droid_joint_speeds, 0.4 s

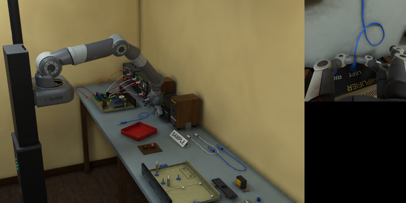R joints 1 75 16 65 -5 36 -99, 762 181 849, 14 31 -94, -1 95 31, 0, tips 0 -13 159, 30 105 172, 0 9 160, -30 105 172. Torso joints 922. Base. Camera -302 -1992 1860, 40 84 -36, 90 -43 0

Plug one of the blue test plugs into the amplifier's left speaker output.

[0.00, 0.03, 0.00, -0.06, 0.00, -0.01, -0.01, 1.00, 0.000, 0.000, 0.000, 0.000, 0.000, 0.000, 0.000, 0.000, 0.000, 0.000, 0.000, 0.000, 0.000, 0.000, 0.000, 0.000]
